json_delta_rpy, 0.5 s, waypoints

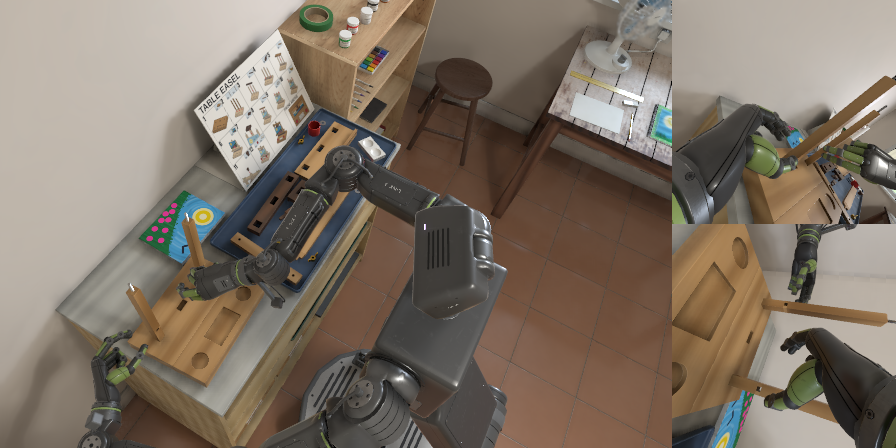R 546 113 144, 75 -23 -62, 29 96 0, 78, tips 15 0 124, 24 91 126, 6 94 125, -10 41 66, -21 39 59. L 577 318 129, -8 -99 -8, -99 9 -9, 32, tips 15 -23 125, 24 -70 126, 6 -71 126, -10 -40 66, -21 -39 60. Base. Camera 84 483 1276, 19 -51 -84, -87 -49 10

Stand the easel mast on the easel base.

{"right": {"position": {"x": -32.4, "y": -97.3, "z": -18.6}, "rotation": {"roll": -7.1, "pitch": 14.6, "yaw": 22.1}, "grip": 0.40, "thumb": {"thumb_x": -0.1, "thumb_y": 19.4, "thumb_z": 0.0}, "index": {"index_x": 0.1, "index_y": -18.2, "index_z": 0.1}, "middle": {"middle_x": 0.0, "middle_y": -21.5, "middle_z": 0.1}, "ring": {"ring_x": -0.1, "ring_y": 0.1, "ring_z": 0.0}, "little": {"little_x": 0.4, "little_y": 0.0, "little_z": -0.3}}, "left": {"position": {"x": 0.0, "y": -0.7, "z": 0.2}, "grip": 0.33, "thumb": {"thumb_x": 0.0, "thumb_y": -0.1, "thumb_z": 0.0}, "index": {"index_x": 0.1, "index_y": 0.5, "index_z": 0.2}, "middle": {"middle_x": -0.6, "middle_y": 0.6, "middle_z": -0.2}, "ring": {"ring_x": 0.0, "ring_y": 0.0, "ring_z": 0.1}, "little": {"little_x": 0.2, "little_y": 0.0, "little_z": 0.1}}, "base": {"forward": 0.0, "left": -0.2, "turn_left": 0.0}}
